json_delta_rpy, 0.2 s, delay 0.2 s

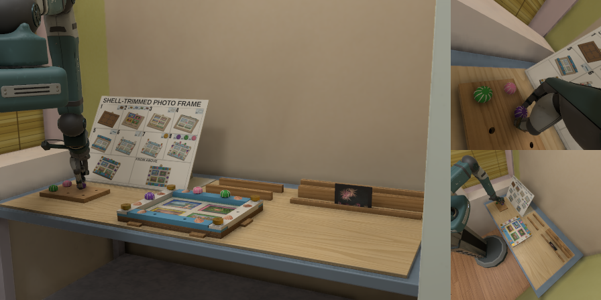R 358 433 839, 1 -2 -100, 57 82 -1, 12, tips 15 27 124, 15 65 125, 6 44 69. Base. Camera -268 -1136 1259, 60 78 -19, 79 -61 -1

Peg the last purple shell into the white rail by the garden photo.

{"arm": {"position": {"x": 1.3, "y": -3.7, "z": 16.8}, "rotation": {"roll": 0.0, "pitch": 0.0, "yaw": -0.5}, "grip": 0.00, "middle": {"middle_x": 0.1, "middle_y": 0.1, "middle_z": -1.9}}}
